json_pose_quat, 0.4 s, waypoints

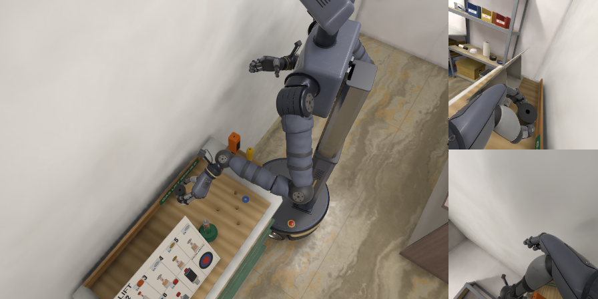R 265 -57 379, -5 96 28, 99 1 15, 96, tips 15 -12 123, 21 106 124, 4 106 125, -13 107 122, -28 104 102. L 388 544 230, 77 26 -58, 32 -95 0, 40, tips 15 -17 124, 23 -73 126, 6 -73 126, -10 -41 57, -22 -41 51. Camera -21 972 1500, 22 -46 -86, -92 -40 -2
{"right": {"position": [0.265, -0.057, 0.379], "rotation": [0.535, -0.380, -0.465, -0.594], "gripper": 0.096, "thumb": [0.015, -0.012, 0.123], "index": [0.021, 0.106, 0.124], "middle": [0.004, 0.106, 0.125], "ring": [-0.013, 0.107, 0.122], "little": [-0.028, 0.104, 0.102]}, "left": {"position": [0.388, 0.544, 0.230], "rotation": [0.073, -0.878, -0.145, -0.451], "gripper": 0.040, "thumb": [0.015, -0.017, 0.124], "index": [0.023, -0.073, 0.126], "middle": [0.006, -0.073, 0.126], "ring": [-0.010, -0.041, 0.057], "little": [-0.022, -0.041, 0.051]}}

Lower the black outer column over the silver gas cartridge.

{"right": {"rotation": [0.534, -0.381, -0.465, -0.595]}, "left": {"position": [0.331, 0.568, 0.270], "rotation": [0.142, -0.844, -0.278, -0.436], "gripper": 0.026, "thumb": [0.017, -0.034, 0.121], "index": [0.023, -0.065, 0.124], "middle": [0.006, -0.063, 0.123], "ring": [-0.010, -0.043, 0.056], "little": [-0.021, -0.042, 0.051]}}
